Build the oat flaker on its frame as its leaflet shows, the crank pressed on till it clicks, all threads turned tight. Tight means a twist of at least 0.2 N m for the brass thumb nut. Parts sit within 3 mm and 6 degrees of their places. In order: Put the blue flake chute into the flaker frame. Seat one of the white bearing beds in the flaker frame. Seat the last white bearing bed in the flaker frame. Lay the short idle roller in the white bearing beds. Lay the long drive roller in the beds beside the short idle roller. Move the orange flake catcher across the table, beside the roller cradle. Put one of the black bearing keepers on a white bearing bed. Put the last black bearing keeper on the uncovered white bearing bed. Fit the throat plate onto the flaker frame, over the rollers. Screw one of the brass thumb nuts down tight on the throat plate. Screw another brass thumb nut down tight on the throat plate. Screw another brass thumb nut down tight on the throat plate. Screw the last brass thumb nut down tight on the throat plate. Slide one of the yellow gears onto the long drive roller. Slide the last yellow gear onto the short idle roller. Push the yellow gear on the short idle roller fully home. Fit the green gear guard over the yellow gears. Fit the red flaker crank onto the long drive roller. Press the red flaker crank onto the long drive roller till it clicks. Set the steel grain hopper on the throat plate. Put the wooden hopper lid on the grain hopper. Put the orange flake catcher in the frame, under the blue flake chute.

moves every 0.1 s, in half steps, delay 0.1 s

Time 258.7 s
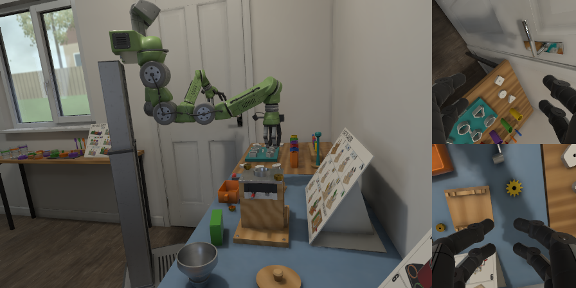C512 R558571542500600501540499592024t518480647i518520646m482520646r482481646e484529547 L502534728544581539560441554098t519557647i518443647m482443647r482557647e437541670

R478548384498436499500
R476548384499434498500
R476548384500434500500
R478548386498436501500
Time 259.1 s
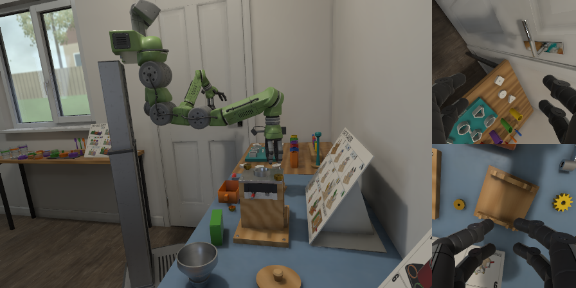C512 R554581518500600501494499600024t518480647i518520646m482520646r482481646e480532537 L502534728544581539560441554098t519557647i518443647m482443647r482557647e437541670

R480552394498442499500
R482554410498450499500
R488554445498468499500
R494548479
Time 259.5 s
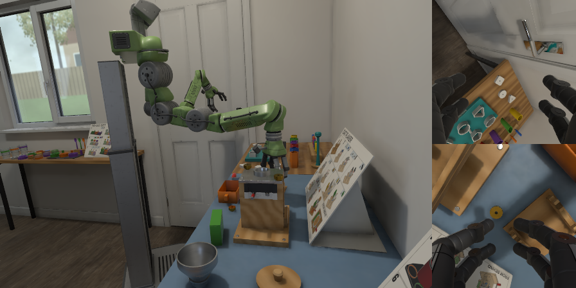C512 R550593496499600501454499589024t518480647i518520646m482520646r482481646e480533528 L502534728544581539560441554098t519557647i518443647m482443647r482557647e437541670

R498530499
R497510503499500498500
hold
hold
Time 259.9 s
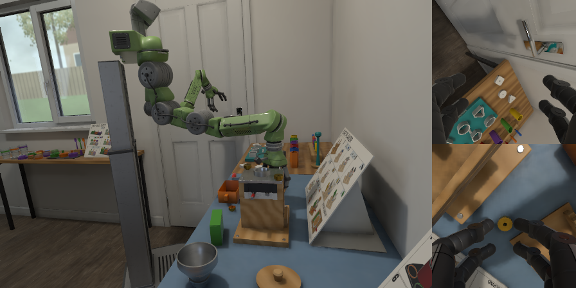C512 R549600493500600500449500586024t518480647i518520646m482520646r482481646e480536527 L502534728544581539560441554098t519557647i518443647m482443647r482557647e437541670

hold
hold
R501498502
R501498504
hold
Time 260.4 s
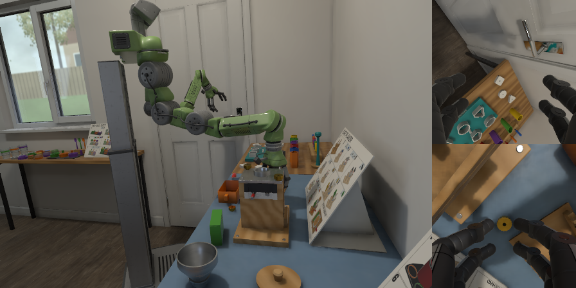C512 R549600493500600500449500586024t518480647i518520646m482520646r482481646e480536527 L502534728544581539560441554098t519557647i518443647m482443647r482557647e437541670

hold
R498498501
hold
R498508501
R498528501
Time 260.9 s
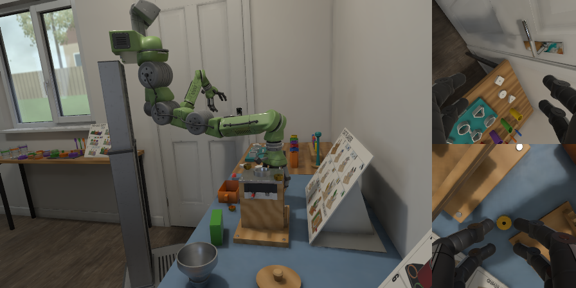C512 R549600494500600500449500586024t518480647i518520646m482520646r482481646e480536528 L502534728544581539560441554098t519557647i518443647m482443647r482557647e437541670

R498544501498500501500
R496550501
R498542501t500505500i500495500m500496500r500504500
R498530501
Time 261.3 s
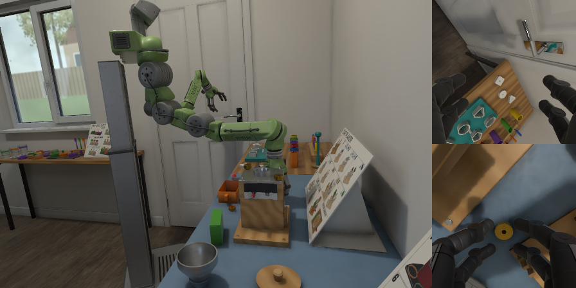C512 R549609494499600500449500586024t518480647i518520646m482520646r482481646e480538528 L502534728544581539560441554098t519557647i518443647m482443647r482557647e437541670

R498518501t500505500m500496500r500504500
Rt500505500i500495500m500496500r500504500
Rt500505500i500495500m500496500r500504500
Rt500505500i500495500m500496500r500504500
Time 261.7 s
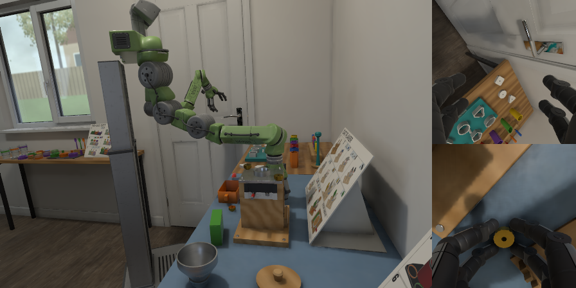C512 R549612494500600500449500586011t518487647i518514647m482515646r482485646e481540527 L502534728544581539560441554098t519557647i518443647m482443647r482557647e437541670

Rt500505500i500495500m500496500r500504500
Rt500505500i500495500m500496500r500504500
Rt500505500i500495500m500496500r500504500
Ri500495500m500495500r500505500
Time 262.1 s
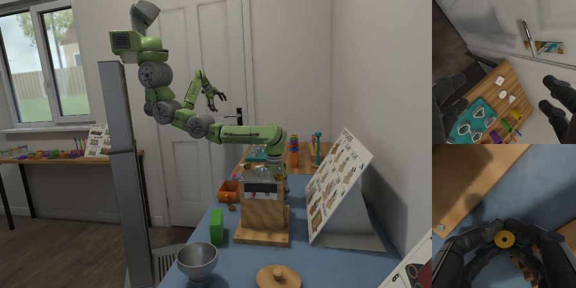C512 R549612494500600500449500586000t518493647i518509647m482510646r482490646e481540528 L502534728544581539560441554098t519557647i518443647m482443647r482557647e437541670

Rm500495500r500505500
Ri500498499m500497500r500503500
Rt500506497i500492496m500494497r500506497
Rt500508497i500489495m500491496r500509496
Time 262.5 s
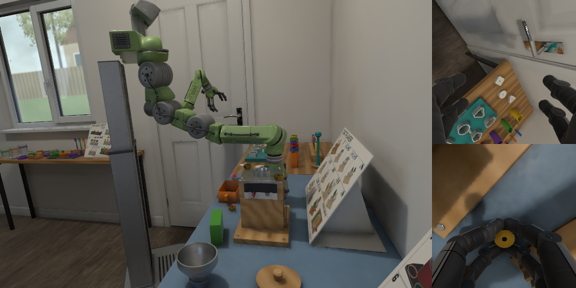C512 R549612494500600500449500586000t518494647i518508647m482508647r482493647e481540528 L502534728544581539560441554098t519557647i518443647m482443647r482557647e437541670

Rt500508497
R498490501t500505498i500492497m500495498r500505498
R498472501
R495444497500496500500
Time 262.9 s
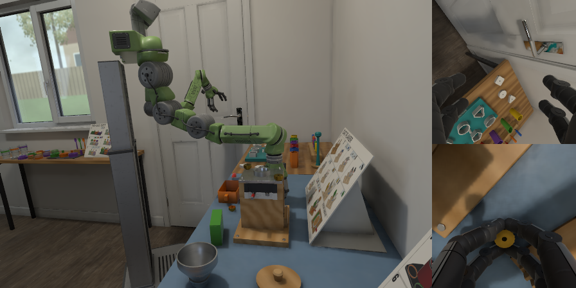C512 R549611494500600500449500586000t518495647i518507647m482507646r482494646e480540528 L502534728544581539560441554098t519557647i518443647m482443647r482557647e437541670

R492414492500490500500
R486390485500482500500t500506497m500494497
R479376476500472500500i500490496r500506497
R475374469501464502500t500507497m500493497r500507497
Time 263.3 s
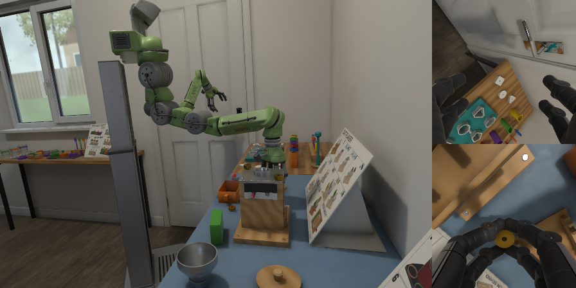C512 R548593492501600499441501581000t519495647i518507647m482507646r482494646e479535527 L502534728544581539560441554098t519557647i518443647m482443647r482557647e437541670

R474376463501458502500i500489496m500492497
R471390460502454501500
R468406457502450501500
R462426450501442502500
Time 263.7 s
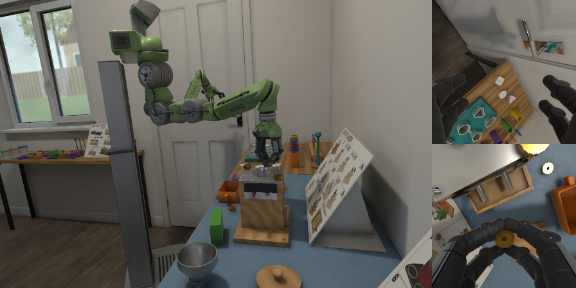C512 R542569484501600500419501559000t519495647i518507647m482506646r482494646e477523524 L502534728544581539560441554098t519557647i518443647m482443647r482557647e437541670

R458444443499436502500
R453464438499428502500
R450482435501422502500e486482471
R449494431500420500500e487498468
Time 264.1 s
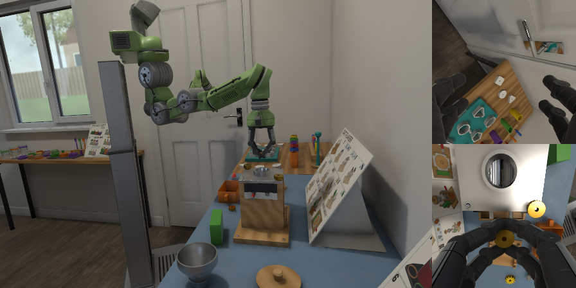C512 R534559472500600500401500515000t519495647i518507647m482506646r482494646e475513519 L502534728544581539560441554098t519557647i518443647m482443647r482557647e437541670

R448498429500418500500e487498466
R448496429500416500500e487496466
R446498429498416501500e486496464
R449500433498420501500e487500466 Le502498499
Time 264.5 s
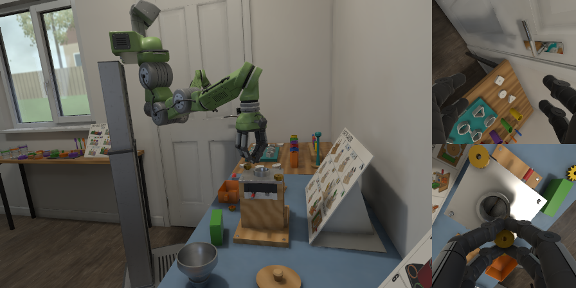C512 R523559457500600501409500458000t519495647i518507647m482506646r482494646e472512512 L502534728544581539560441554098t519557647i518443647m482443647r482557647e437542670

R453504438498428501500e487494468
R463512454500444500500e490502476
R479522476499470498500
R492524494
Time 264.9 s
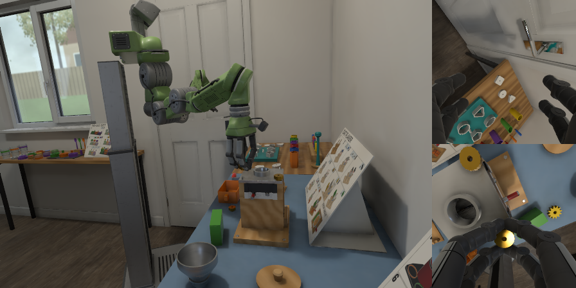C512 R515561446500600501438501422000t519495647i518507647m482506646r482494646e469511506 L502534728544581539560441554098t519557647i518443647m482443647r482557647e437541670

R498512501498498501500t500505498i500492497m500495498r500505498
hold
hold
hold
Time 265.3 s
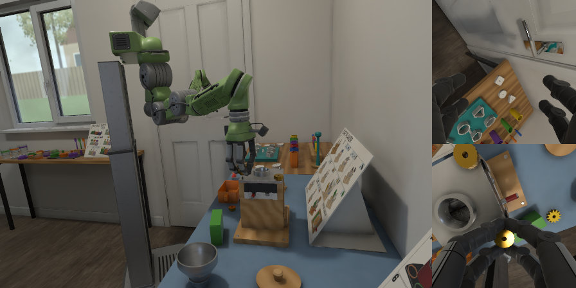C512 R515564445500600500439500421000t519495647i518507648m482506646r482494646e469513505 L502534728544581539560441554098t519557647i518443647m482443647r482557647e437541670

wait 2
R497498503499500498500
R497500503
R497504503499500498500
R499508502499500498500
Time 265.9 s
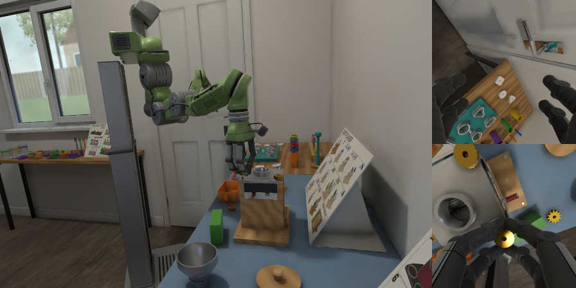C512 R515564445501600500439500421000t519495647i518507648m482506646r482494646e468514506 L502534728544581539560441554098t519557647i518443647m482443647r482557647e437541670

R499512502
R498512501
R496510501
hold
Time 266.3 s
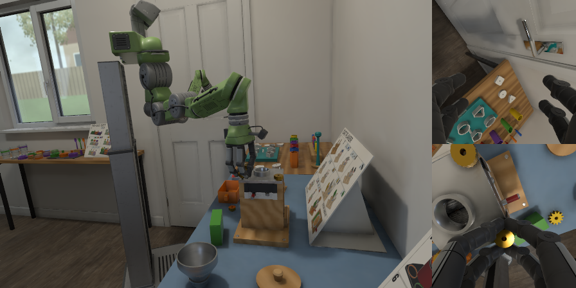C512 R515567445501600500439500421000t519495647i518507648m482506646r482494646e468516506 L502534728544581539560441554098t519557647i518443647m482443647r482557647e437541670

Rt500506497i500492496
Rt500505498i500493497
hold
R499500502500508500500t500508496i500488494m500490495r500509495
R498500501502550499500t500518490i500474485m500477487r500523487
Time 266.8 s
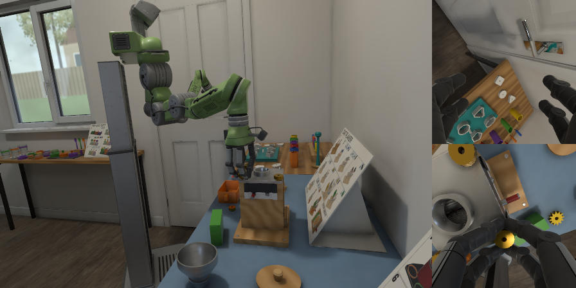C512 R515567445501600499439500421000t519495647i518507647m482506646r482494646e468516506 L502534728544581539560441554098t519557647i518443647m482443647r482557647e437541670

R498500501502594499500t500530480i500459469m500462472r500538472
R498498501502618499500t500532477i500456464m500459467r500541468
R498498501500624500500t499535473i500454458m500456461r500543462
R498498501500626500500t499534473i500454457m500456460r500542462
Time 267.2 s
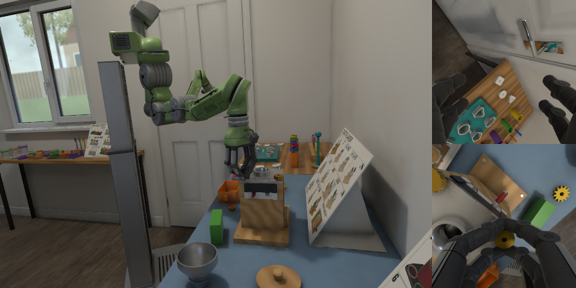C512 R515567445501600500407501464000t519497646i518504646m482504645r482498644e468519506 L502534728544581539560441554098t519557647i518443647m482443647r482557647e437541670

R498498501502624499500
R498498501501624498500
R498498501502624499500
R498498501502624499500
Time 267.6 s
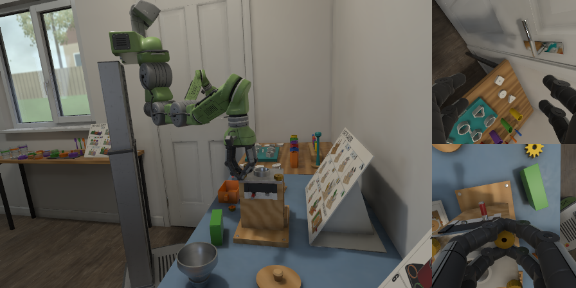C512 R515567445502600500414502550000t519497646i518504646m482505645r482498644e469524505 L502534728544581539560441554098t519557647i518443647m482443647r482557647e437541670

R498498501502624499500m500455459
R499498502502624499500e501510498
R499498502502624499500
R499498502502624499500e502502499
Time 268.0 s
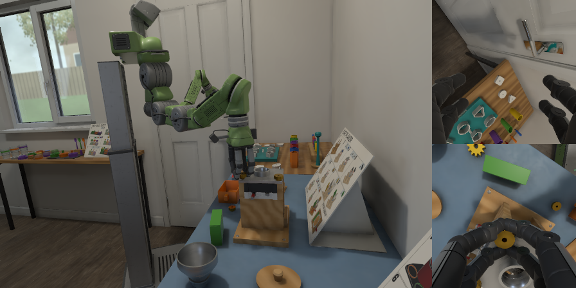C512 R515567445502600499485501599000t519497646i518505646m482504645r482499643e469528504 L502534728544581539560441554098t519557647i518443647m482443647r482557647e437541670

R499498502502624499500e500498500
R499498502502624499500t499535472e502496499
R498498501502624499500e500498500
R498498501501624498500e502500499
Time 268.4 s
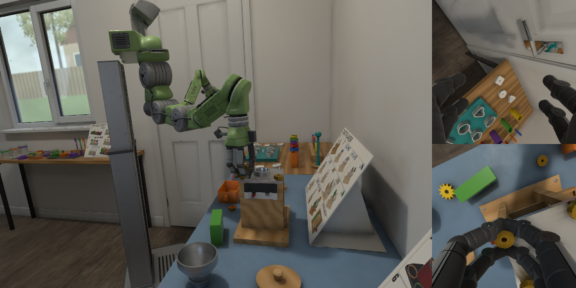C512 R515567445501600499567500574000t519496646i518505646m482505646r482499644e470528504 L502534728544581539560441554098t519557647i518443647m482443647r482557647e437541670

R499498502501624498500
R499498502502624499500m500454458e501504498
R498498501502626499500e500494500 Le499500498
R498498501502624499500r500541463
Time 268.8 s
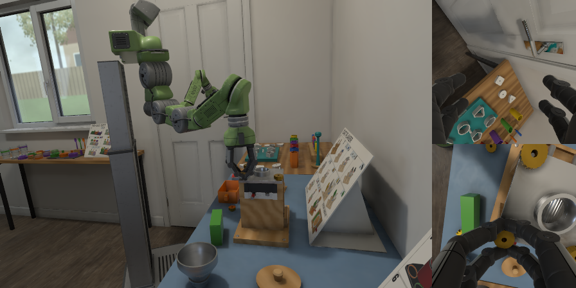C512 R515567445501600499600499494000t519496646i518505646m482506646r482499643e470529504 L502534728544581539560441554098t519557647i518443647m482443647r482557647e437541669

R498496501501624498500m500453457
R498496501501624498500
R498498501502616499500t499535473i500453458m500453458r500540464
R498498501502578499500t499526481i500463471m500463471r500531476
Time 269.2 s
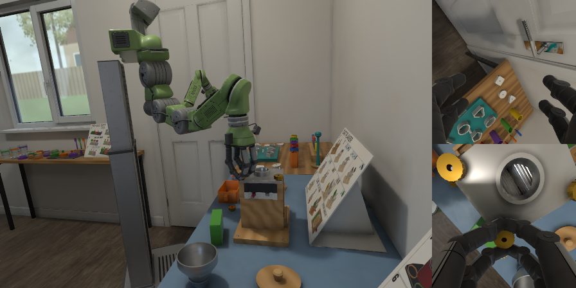C512 R515567445502600500558499419000t519496646i518505646m482507647r482499643e470531503 L502534728544581539560441554098t519557647i518443647m482443647r482557647e437541669

R498498501500526500500t499505495i500488492m500487491r500507495
R498498501498460501500t499490500i500509500m500506499r500488503
R499498502498406501500t499489501i500511501m500508500r500486504
R499498502498380501500
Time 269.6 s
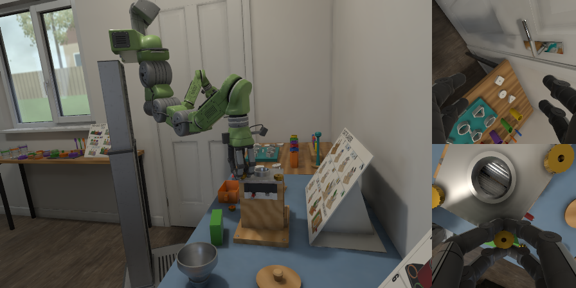C512 R515568445501600500538499408000t519493645i518505645m482507645r482497643e470532503 L502534728544581539560441554098t519557647i518443647m482443647r482557647e437541669

R499498502498376501500t500495501i500507501m500506501r500491502
R499498502498376501500r500497500
R498498501498374501500i500501500
R496498501500376500500
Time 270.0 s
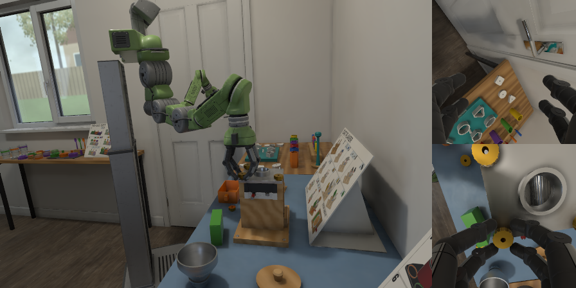C512 R515567445501600499595499470016t518484647i518516647m482516646r482484647e470529504 L502534728544581539560441554098t519557647i518443647m482443647r482557647e437541669

R496498501498376501500
R496498501498376501500
R499498502498376501500
R499496502498376501500
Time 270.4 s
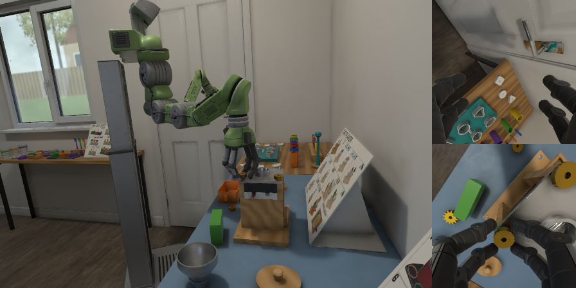C512 R515568445501600500583499556017t518484647i518516647m482516646r482484647e469525505 L502534728544581539560441554098t519557647i518443647m482443647r482557647e437541669

R499498502498376501500
R496498501498376501500
R496498501498376501500
R496498501498376499500
